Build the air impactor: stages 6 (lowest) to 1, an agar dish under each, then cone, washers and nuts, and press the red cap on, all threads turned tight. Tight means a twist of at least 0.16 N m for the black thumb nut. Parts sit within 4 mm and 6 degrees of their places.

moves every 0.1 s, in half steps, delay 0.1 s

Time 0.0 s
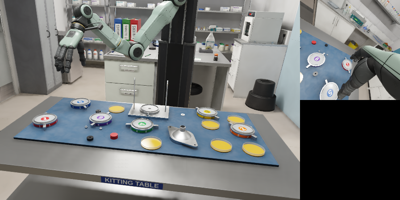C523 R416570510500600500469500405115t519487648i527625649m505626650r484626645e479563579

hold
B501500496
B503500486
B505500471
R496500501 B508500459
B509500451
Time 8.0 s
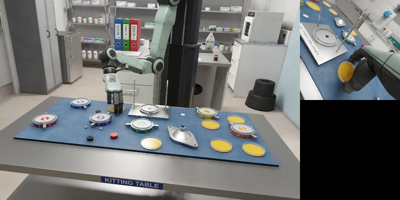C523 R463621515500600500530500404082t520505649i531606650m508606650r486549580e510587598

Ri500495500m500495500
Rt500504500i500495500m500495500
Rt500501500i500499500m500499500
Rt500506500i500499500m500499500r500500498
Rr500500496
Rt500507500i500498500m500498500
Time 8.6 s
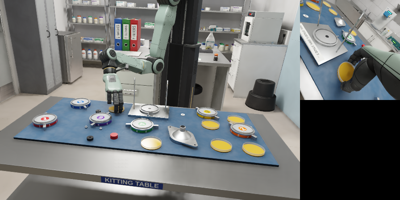C523 R463621515500600500530500404076t520508649i531603650m508602650r486549579e510587598

Ri500497500m500497500r500500496
Rr500500497
R500490500r500500497e500492500
R500476500r500501497e500476500
R500462500e500462500
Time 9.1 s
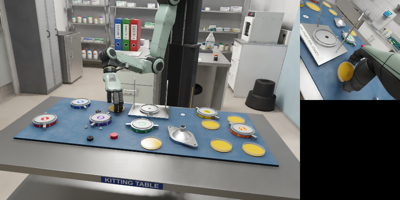C523 R463620515500600500530500404075t520509649i531603650m508603650r486549573e510586598

R500452500e500458500
R500450500e498458499
R500454500e500460498
R500460500e500460500
R500460500e500460500
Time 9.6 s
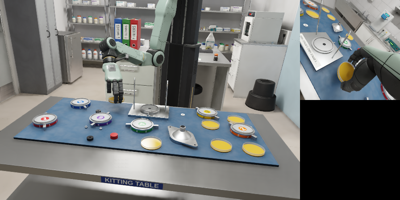C523 R463607515500600500530500404075t520509649i531603650m508603650r486550571e510575598

R500462502e500460500
R500462502e500460502
R500472500e502460501
R500486500e502474501
hold
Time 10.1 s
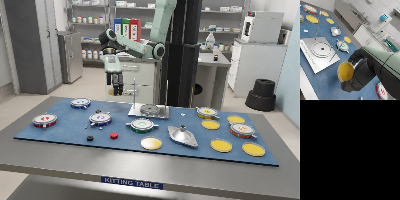C523 R463598515500600500530500404075t520509649i531603650m508603650r486550571e510564598

hold
hold
hold
R500480498500502500500
R501456498500506500500
R506432499500510500500
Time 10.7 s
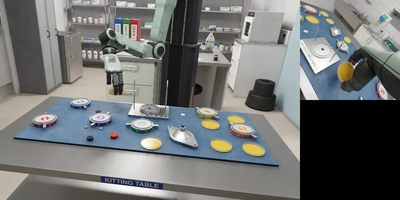C523 R463596515500600500529500404075t520509649i531603650m508603650r486550571e510563598

R514414499500512500500
R528404497500514500500
R542406494502518500500
R564426490502520500500
R586450489500520500500
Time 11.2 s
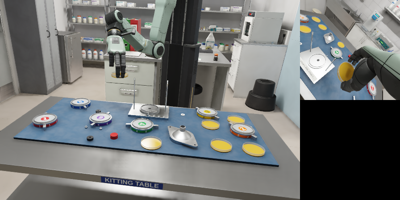C523 R468573514500600500516500401075t520509649i531603650m508602650r486550571e509562595

R600480487500518500500
R604502488500518498500
R602520489500518498500
R594536489500518498500
R570560491500516498500
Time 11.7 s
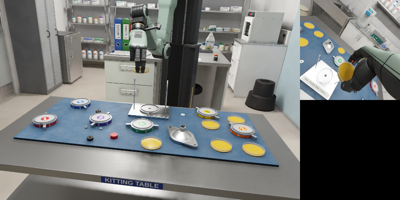C523 R495569511499600500497500400075t520509649i531603650m508602650r486550571e521564601

R542584494500512500500
R518600498t501506500i499497500m500497499
R504606501498502499500
R499604502
R498596500
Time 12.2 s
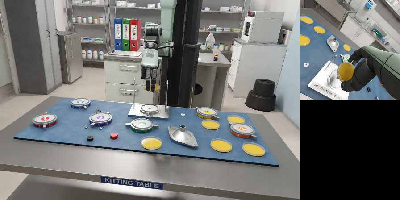C523 R506591509500600501488501401075t520509649i531603650m508602650r486550571e527565616

R498572500
R498548500
R498524500
hold
hold
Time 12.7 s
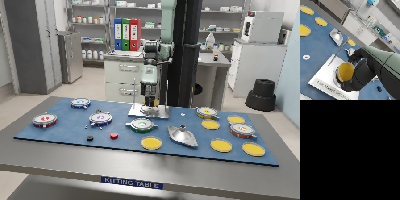C523 R506608509500600500488500401075t520509649i530603650m508602649r486550571e529565621

hold
R494508500
R491518498
R493520498
R496518499
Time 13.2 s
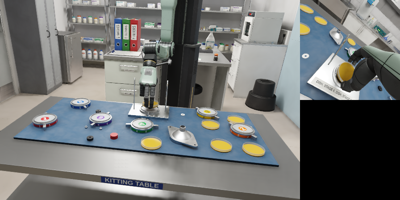C523 R505610509500600500488500401075t520509649i530603650m508602649r486550571e529565621

R498516500
R500514500
hold
hold
hold
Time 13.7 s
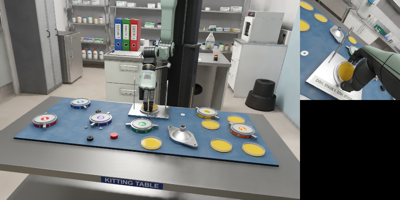C523 R504614509500600500488500401075t520509649i530603650m508602649r486550571e529565621

Rt500503500i500498500m500499500
R500498500t501500500i500499500m500499500
R500496500t500499500i500501500m500501500
R500494500
R500486500t500499500i500502500m500502500
R500472500t500499500i500502500m500502500
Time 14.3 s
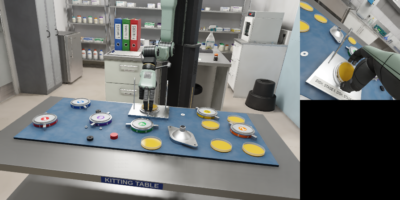C523 R504613509500600500488500401077t520507649i531604650m508603649r486550571e529565621

R500448500t500495500i500505500m500505500r500500501
R500424500500496500500t499492500i500508500m500508500r500499504
R498408499502490500500t499490500i500510500m500511500r500499506
R493400496502484500500t499490500i500511500m500511500r500499506
R486398493502478500500t500491500i500509500m500510500
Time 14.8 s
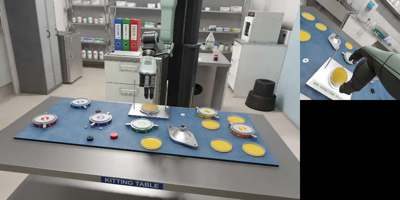C523 R504594509500600500493500400097t520498649i531614650m508614650r486549576e528565618

R477400489502474500500r500500502
R460408479500472500500r500500501
R443424471500472500500r500500501
R425454463502470500500
R413486456502468500500
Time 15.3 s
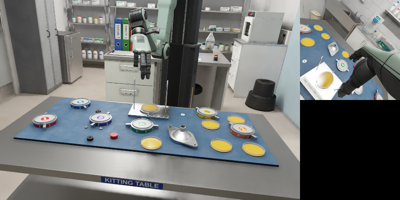C523 R494570503500600499518499402112t520490649i531622650m508622650r486548579e518564597

R408512455502468500500
R411530459500470500500
R418540461500470500500
R425542463498472500500
R430544466499474502500
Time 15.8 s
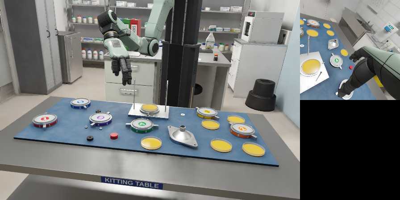C523 R470577492501600501547500412112t520490649i531622650m508622650r486548579e500556579

R436546469499476502500
R443550471499478502500
R453558477500480500500
R460562481500482500500
R469566485499484502500
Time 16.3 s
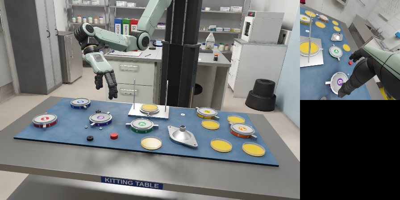C523 R454591484501600501565500424112t520490649i531622650m508622650r486548579e487546568

R479572489499484502500
R486570493499486502500
R493554498499490502500
R498536500500494502500
hold
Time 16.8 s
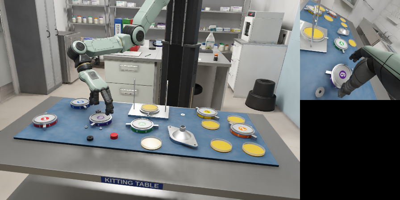C523 R449608482500600500575500433112t520490649i531622650m508622650r486548579e480538562

hold
hold
hold
R500514500
R500530500
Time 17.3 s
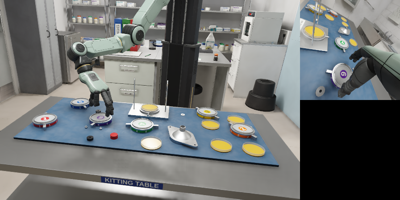C523 R449609482499600500575501434112t520490649i531622650m508622650r486548579e479538561

R502540500
R502542500498500500500
R500534500
R498524500
R500512500
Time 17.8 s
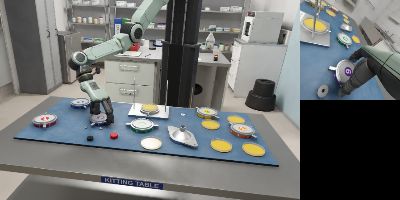C523 R449620482500600500575500434112t520490649i531622650m508622650r486548579e478535559

hold
hold
hold
Rt500502500i500499500m500498500
Rt500505500i500495500m500495500
Rt500505500m500494500
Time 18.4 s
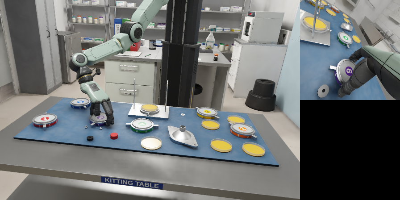C523 R449621482499600500575500434110t520492649i531621650m508621650r486548579e477534559

Rt500505500i500496500m500495500
Rt500505500i500496500m500495500
Rt500505500i500496500m500495500
Rt500502500i500496500m500495500
Ri500501500m500499500
Rt500510501i500497500m500496500r500500499
Rt500519501i500493501m500492500r500500496
Rt500525501i499489501m500489500
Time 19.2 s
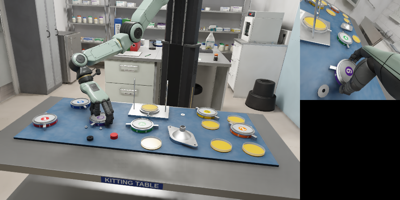C523 R449621482500600500575500434095t520499649i531613650m508613650r486548579e477535559

R500500500r500500496
Ri499489501m500487500r500500497
Rt501523500r500500497
Rr500501497
R500498500r500501497
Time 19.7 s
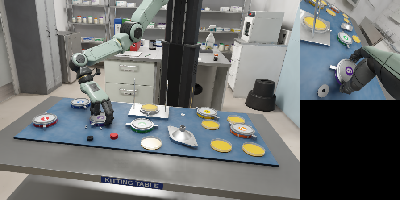C523 R449621482500600500575500434093t520501649i531613650m508613650r486549573e477534559

R500484500
R500466500500502500500r500501497
R502448501500504500500
R505436503500506500500
R510430506501506498500m500487499r500501498
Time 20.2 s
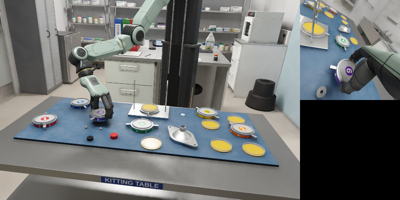C523 R449612482499600500573500432093t520501649i531613650m508613650r486550569e480538561

R514426507501508498500
R518422508500508500500
R528422514500510500500
R537420517502510500500
R545422522502512500500
